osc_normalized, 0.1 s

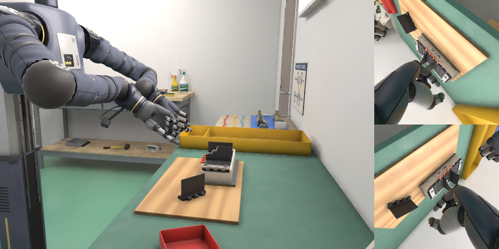R 491 -144 155, 72 -52 -45, 34 84 -43, 6, tips 15 31 124, 15 62 125, 6 44 74, -9 40 66, -21 39 60. L 503 135 139, 79 43 -45, -26 88 40, 6, tips 15 -32 124, 16 -62 125, 6 -44 74, -10 -40 66, -22 -39 59. Base. Camera 630 -1007 373, -11 97 -19, 99 12 1

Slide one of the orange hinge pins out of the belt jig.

[-0.010, 0.020, -0.021, -0.076, -0.013, 0.083, 0.86, 0.000, 0.000, 0.000, 0.000, 0.000, 0.000, 0.000, 0.000, 0.000, 0.000, 0.000, 0.000, 0.000, 0.000, 0.000, -0.003, -0.046, -0.035, 0.068, -0.023, -0.082, 0.86, 0.000, 0.000, 0.000, 0.000, 0.000, 0.000, 0.000, 0.000, 0.000, 0.000, 0.000, 0.000, 0.000, 0.000, 0.000, 0.000, 0.000, 0.000]
